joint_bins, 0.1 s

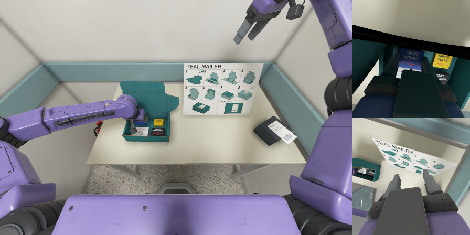R joints 119 33 93 54 -34 -127 43, 627 -262 418, 27 14 -95, 45 -89 0, 62. L joints 98 57 68 119 -88 -79 89, 495 204 47, 31 -1 -95, -1 -100 0, 59. Torso joints 703. Base. Head 0 55. Camera 123 0 608, 57 0 -82, 0 -100 0

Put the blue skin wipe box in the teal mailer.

128 128 128 128 128 128 128 167 127 127 127 127 126 130 128 201 128 128 128 128 128 128
